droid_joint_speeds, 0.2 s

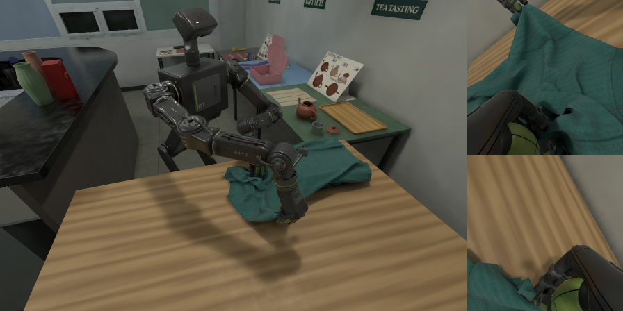R joints 87 14 -80 31 75 -77 20, 674 -204 921, -34 2 -94, 94 -5 -34, 0, tips 15 38 125, 21 51 125, 5 50 126, -12 47 122, -28 49 110. L joints 51 15 -73 110 21 -89 62, 430 -42 821, 0 0 -100, -95 30 0, 7, tips 15 -36 124, 21 -57 127, 5 -59 126, -14 -59 123, -30 -62 111. Torso joints 383. Base. Camera 841 -605 1488, -54 56 -63, 73 68 -3

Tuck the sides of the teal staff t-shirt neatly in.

[0.00, 0.00, 0.00, 0.00, 0.00, 0.00, 0.00, 0.99, 0.000, 0.000, 0.000, 0.000, 0.000, 0.000, 0.000, 0.000, 0.000, 0.000, 0.000, 0.000, 0.000, 0.000, 0.000, -0.01, 0.01, 0.00, 0.04, -0.01, -0.02, 0.01, 0.40, -0.002, 0.085, 0.000, -0.004, -0.045, -0.004, -0.006, -0.066, -0.003, 0.002, -0.050, -0.005, 0.009, -0.055, -0.011, 0.000, 0.000, 0.000, 0.00]
